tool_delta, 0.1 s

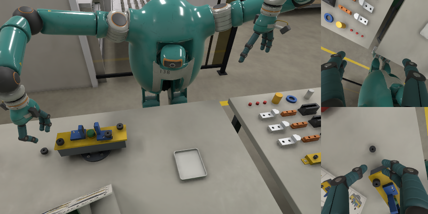R -415 574 440, 1 100 1, 24 -1 97, 33, tips 0 -25 146, 12 25 147, -12 24 146. L 369 396 703, 0 100 -1, -81 -1 -59, 126, tips 0 75 145, 12 -74 147, -12 -74 147. Base. Camera 1548, 1 70 71, 100 -2 0

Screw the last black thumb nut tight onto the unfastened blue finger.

R519493543500500494501t500500500i500500500m500500500 L500500500 B500500500
